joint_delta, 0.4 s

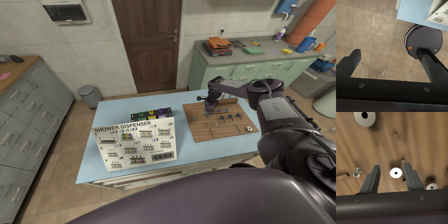R joints 77 44 -116 46 -57 16 30, 544 -463 63, 0 0 -100, 94 -35 0, 42. L joints 17 137 -17 112 -75 43 103, 325 484 457, 0 0 -100, 0 -100 0, 110. Torso joints 908. Base. Head -17 52. Camera 127 -23 752, 59 -18 -79, -30 -95 0

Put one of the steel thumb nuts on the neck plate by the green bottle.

R471483489421516539472500 L500500500500500500500500 B500500500 E501500
